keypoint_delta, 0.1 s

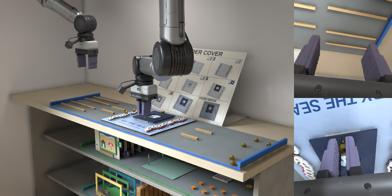R -12 362 1351, 0 100 0, -70 0 71, 12. L -257 217 1573, 0 100 0, -70 0 71, 67. Base. Camera 415, 0 22 97, 100 0 0

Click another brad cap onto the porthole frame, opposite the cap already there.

R500502500492499507508499491 L500500500 B500500500
